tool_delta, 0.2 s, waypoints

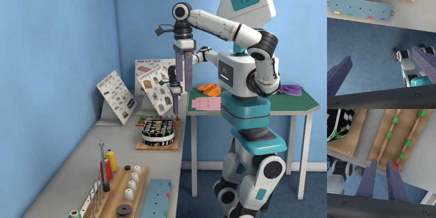R 47 705 1918, 1 100 0, -13 1 99, 21. L 63 327 1197, 0 100 0, -18 0 98, 128. Base. Camera 790, -1 34 94, 100 4 0

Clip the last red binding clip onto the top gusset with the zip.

R491538517500500525500 L500501500 B500500500
